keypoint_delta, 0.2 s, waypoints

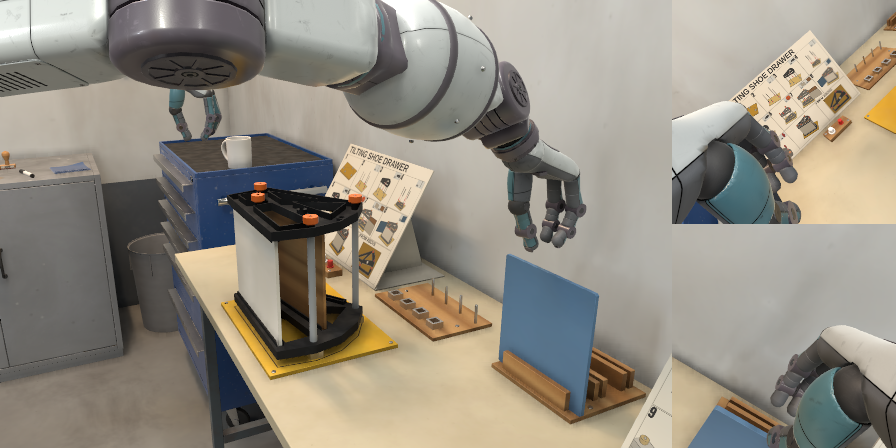R 310 289 853, 8 100 4, 90 -9 42, 20, tips 22 38 153, 34 78 155, 9 78 154. L -346 210 1445, 0 100 0, -99 0 -17, 20, tips 21 -38 153, 34 -78 155, 9 -78 154. Base. Camera 547, 0 30 96, 100 1 0

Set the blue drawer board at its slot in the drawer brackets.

R500529500505499502495500498t501505499i500496500m500497500 L500501500495499499504499500t500500501i500500500m500500500 B499500500
